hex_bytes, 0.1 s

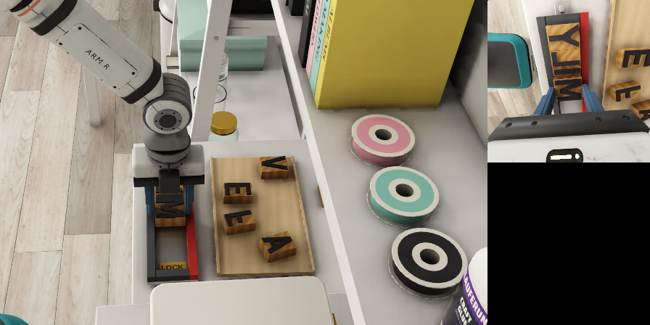R -71 848 759, 1 100 1, 99 -1 11, 50. Camera 893, 4 70 72, 100 -6 0

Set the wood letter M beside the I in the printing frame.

8097FF81E800800800A3D
